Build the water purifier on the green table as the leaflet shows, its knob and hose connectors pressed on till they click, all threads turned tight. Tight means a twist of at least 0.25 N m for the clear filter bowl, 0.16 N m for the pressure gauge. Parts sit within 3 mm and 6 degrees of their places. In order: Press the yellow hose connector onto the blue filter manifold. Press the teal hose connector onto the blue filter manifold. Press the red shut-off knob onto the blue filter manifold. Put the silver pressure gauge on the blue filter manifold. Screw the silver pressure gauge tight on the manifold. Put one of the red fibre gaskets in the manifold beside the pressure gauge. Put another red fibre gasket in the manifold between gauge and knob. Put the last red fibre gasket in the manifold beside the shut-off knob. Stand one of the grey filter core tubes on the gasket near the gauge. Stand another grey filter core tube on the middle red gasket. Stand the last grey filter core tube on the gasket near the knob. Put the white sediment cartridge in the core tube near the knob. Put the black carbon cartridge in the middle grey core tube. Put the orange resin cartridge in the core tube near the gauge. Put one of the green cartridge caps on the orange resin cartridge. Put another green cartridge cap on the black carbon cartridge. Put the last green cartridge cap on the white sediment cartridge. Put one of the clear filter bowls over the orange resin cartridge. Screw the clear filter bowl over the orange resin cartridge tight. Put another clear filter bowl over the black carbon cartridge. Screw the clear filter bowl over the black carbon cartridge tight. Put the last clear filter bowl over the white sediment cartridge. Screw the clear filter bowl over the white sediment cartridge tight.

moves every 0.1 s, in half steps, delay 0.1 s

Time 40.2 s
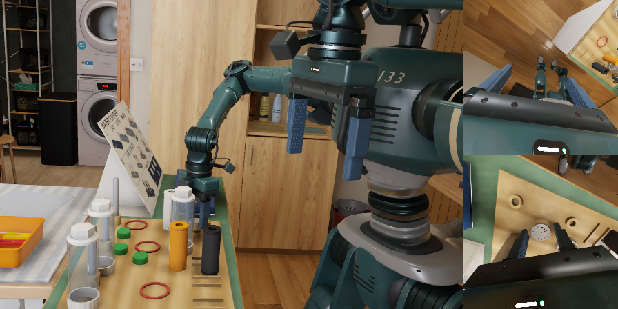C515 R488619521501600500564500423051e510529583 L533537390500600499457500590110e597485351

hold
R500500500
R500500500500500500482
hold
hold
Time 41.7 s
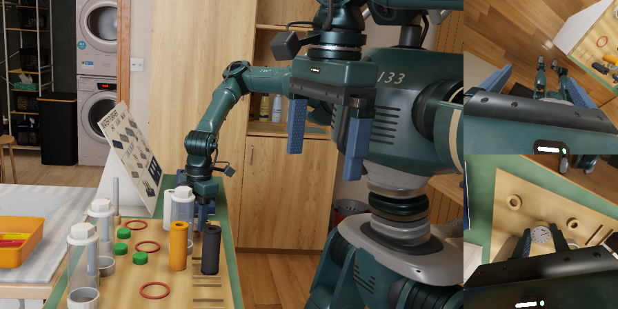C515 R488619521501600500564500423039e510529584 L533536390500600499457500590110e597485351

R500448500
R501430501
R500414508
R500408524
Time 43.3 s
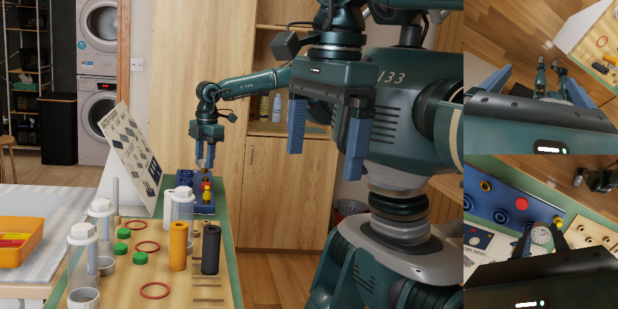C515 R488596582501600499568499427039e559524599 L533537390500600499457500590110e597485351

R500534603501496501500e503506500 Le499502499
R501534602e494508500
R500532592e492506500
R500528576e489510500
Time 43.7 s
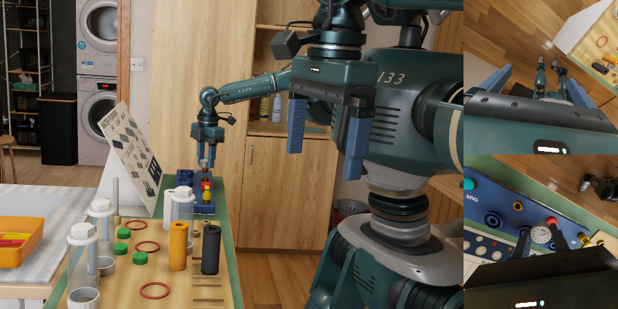C515 R489604606501600499569499428039e559526599 L533536390500600499457500590110e597486351

R499520555501498499500
R500512535
R501506518
R500500506501500501500
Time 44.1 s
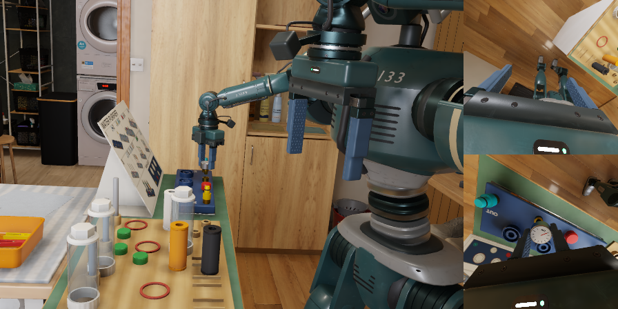C515 R489608615501600499570499429039e556527599 L533536390500600499457500590110e597485351

hold
R500500500
hold
R500506500
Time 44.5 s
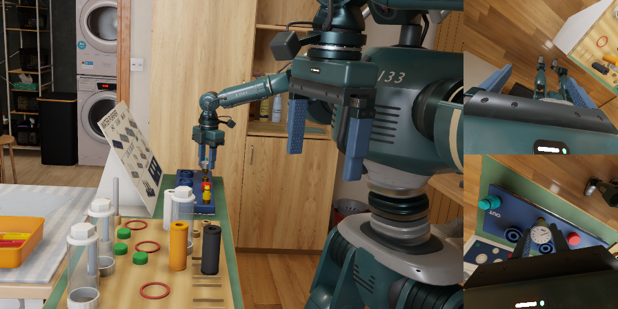C515 R488608615501600500570499429039e557527599 L533536390500600499457500590110e597485351

R500512500
R500514500
R500512500
R500512500
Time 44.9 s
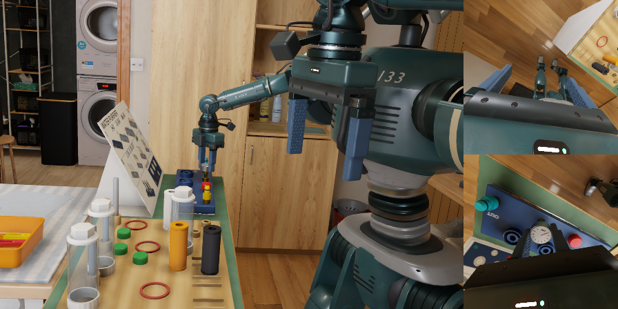C515 R488610615501600500570499429039e556527599 L533536390500600499457500590110e597485351

R501512499
R500510500
R499508499500508500500
R499506499500546500500e497506500
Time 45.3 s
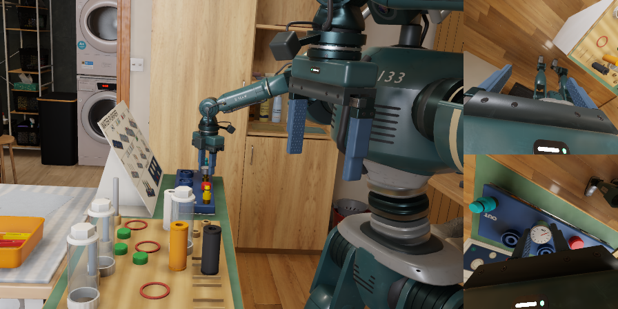C515 R489613615501600500569499427039e555527599 L533536390500600499457500590110e597485351

R500502500500588500500
R500502500500610500500e500502500
R500502500500616500500
R500502500500614500500e500504500
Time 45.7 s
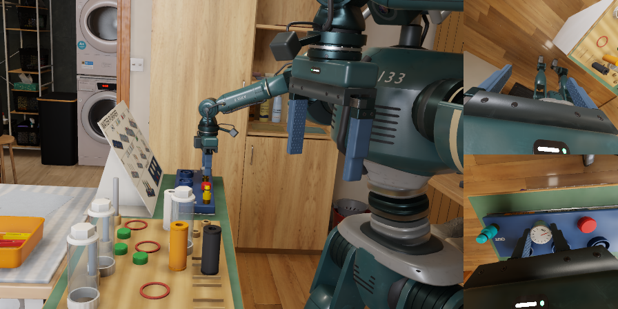C515 R489613615501600500503500400039e555528599 L533536390500600499457500590110e597486351

R500502500500614500500
R499502501501614501500
R499502501501614501500e500498500
R499502501501614501500
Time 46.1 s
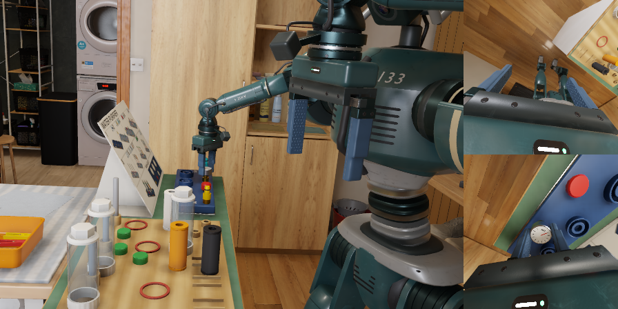C515 R489613614501600499421500439039e554527599 L533536390500600499457500590110e597486351

R500502503501616499500e497502500
R500502503501616499500
R500502503503614500500e500500500
R500502503503614500500
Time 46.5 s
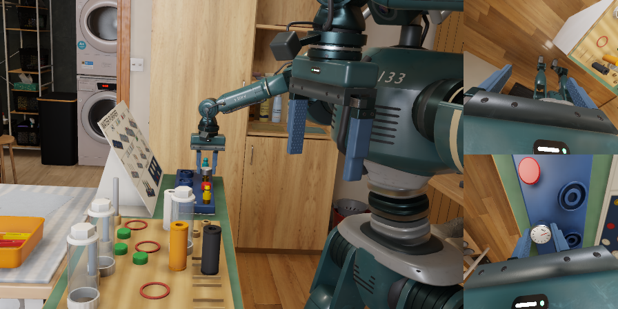C515 R488613614501600499402501518039e554527599 L533536390500600499457500590110e597486351

R501502501501616499500e500500500
R501502501501616499500
R501502501501614499500e497500500
R501502501501614499500
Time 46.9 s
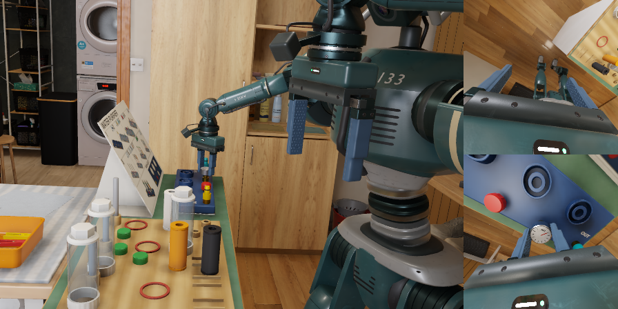C515 R488613614501600499439501580039e554527599 L533536390500600499457500590110e597486351

R501502501501608499500e497498500
R501502501501568499500
hold
hold
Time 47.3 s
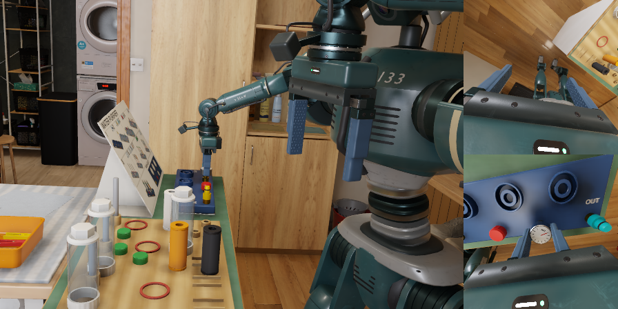C515 R488613615501600499487501599039e554527599 L533536390500600499457500590110e597486351

hold
R501502501501500499512
hold
hold
hold
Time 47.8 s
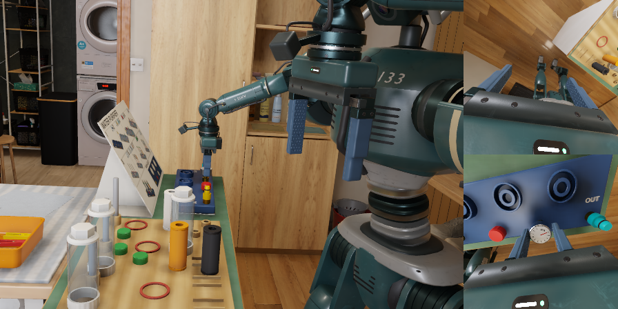C515 R489613615501600500487500599051e554526599 L533536390500600499457500590110e597486351

R499500499500474500500
R500500500500428500500e500502500
R500500500500394500500
R500500500499382499500e504502499
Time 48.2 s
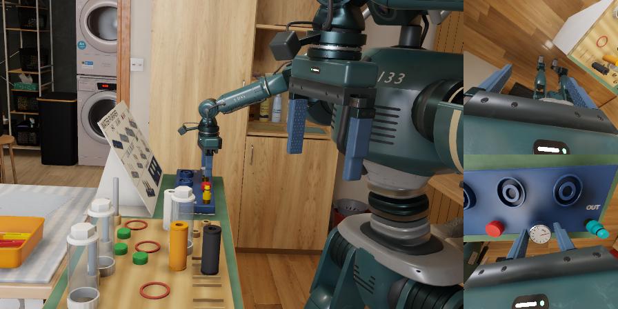C515 R489613615501600500445500584051e554526599 L533536390500600499457500590110e597485351

R499500499499380499500
R500500500500382500500e503506500
R500500500500380500500
R500500500500380500500e503506500
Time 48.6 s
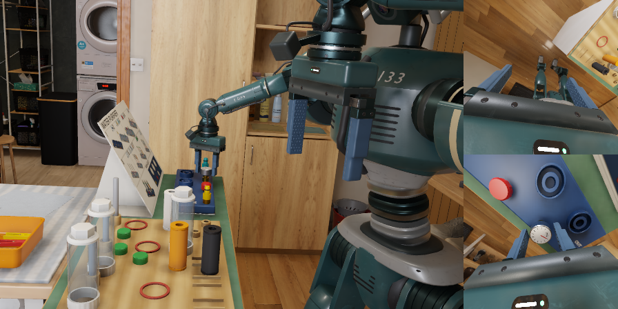C515 R489613615501600500402501522051e554527599 L533537390500600499457500590110e597486351

R500500500500382500500
R500500500499382499500
R500500500499382499500e497502500
R500500500499380501500
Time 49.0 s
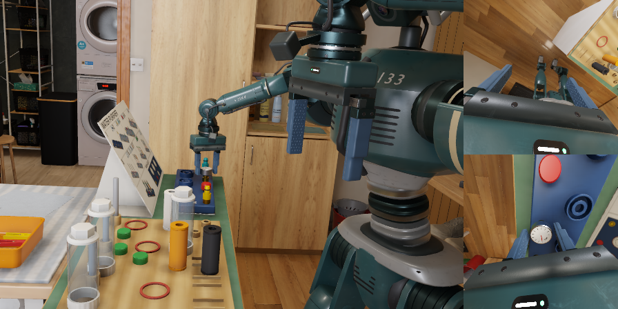C515 R488613615501600500428501431051e554527599 L533536390500600499457500590110e597486351

R501500501499380501500e503504500
R500500500500382500500
R500500500500382500500e500504500
R500500500500380500500
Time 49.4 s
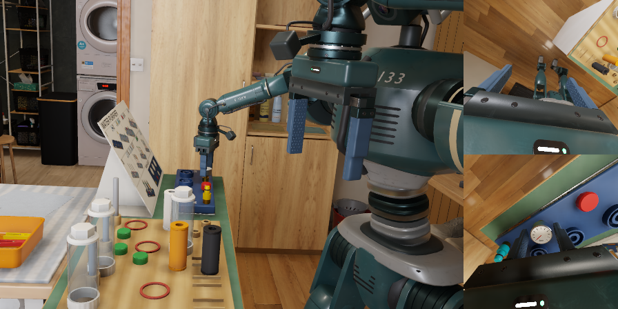C515 R489613615501600500507500400051e554528599 L533536390500600499457500590110e597486351

R500500500500382500500e500504500
R500500500500382500500
R500500500500382500500e503504500
R500500500499380499500
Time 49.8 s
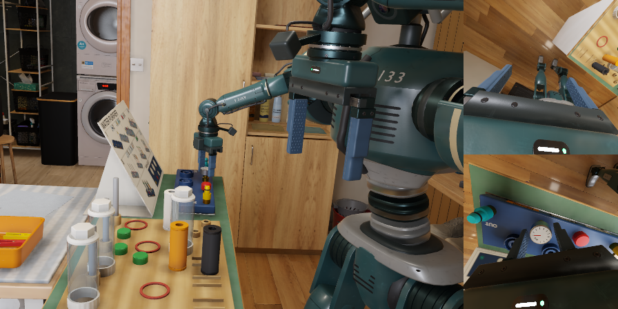C515 R489613615501600500581499441051e555528599 L533537390500600499457500590110e597486351

R500500500499382499500e497504500
R500500500500382500500
R500500500500382500500e500502500
R500500500500380500500
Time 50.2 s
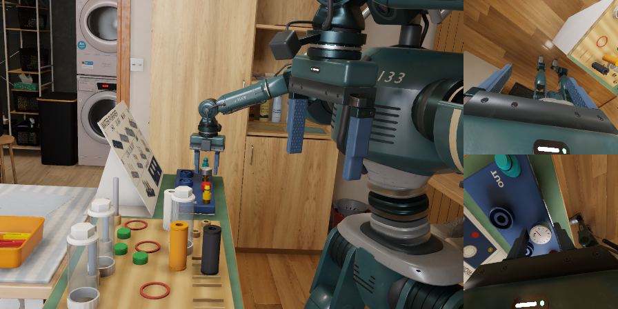C515 R489613615501600500599499513051e555528599 L533536390500600499457500590110e597485351

R500500500500380500500e503506500
R500500500500380500500
R500500500499408499484
R500500500500454500500
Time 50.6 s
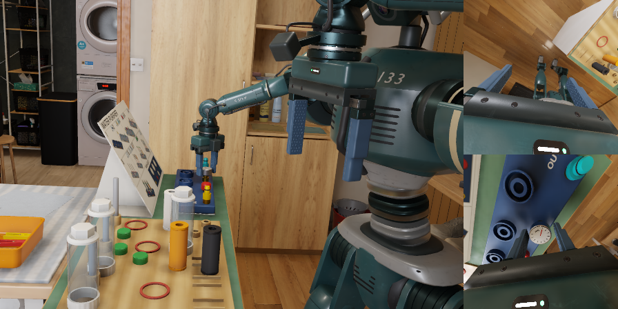C515 R489613615501600500550500587050e555528599 L533536390500600499457500590110e597486351

R500500500500488500500
hold
hold
hold
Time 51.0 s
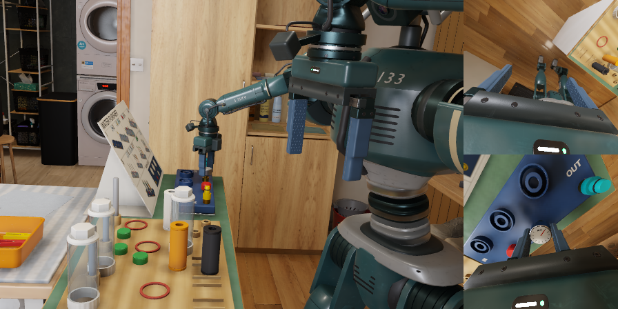C515 R488613615501600500545500589039e555528599 L533536390500600499457500590110e597486351

R501500501500500500495
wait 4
R501500501500548500500e500504500
R501500501500598500500
R501500501500618500500e500502500
R501500501500618500500
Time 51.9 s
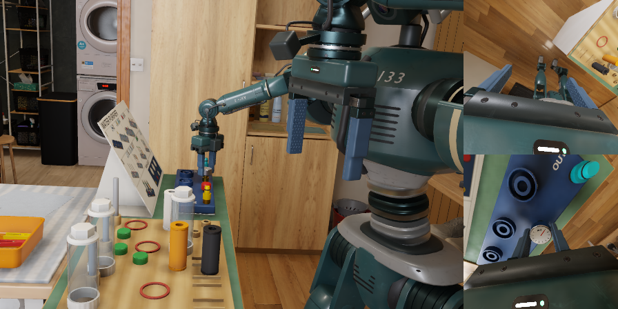C515 R488613615501600500579500561039e555528599 L533536390500600499457500590110e597485351

R501500501500620500500e500500500
R501500501500620500500e500500500
R500500500500618500500e500502500
R500500500501620499500
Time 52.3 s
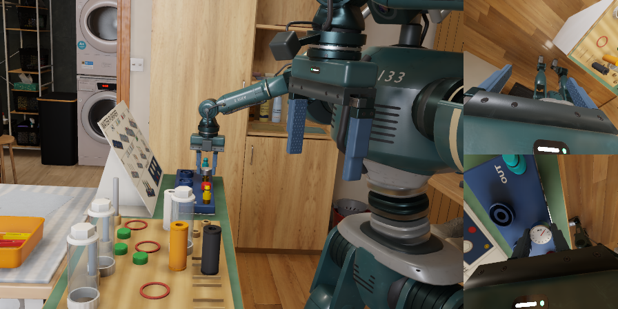C515 R488613615501600499598499478039e555528598 L533536390500600499457500590110e597485351

R501500501501620499500e500500500
R501500501500620500500
R501500501500618500500e500498500
R500500500501618499500e497500500
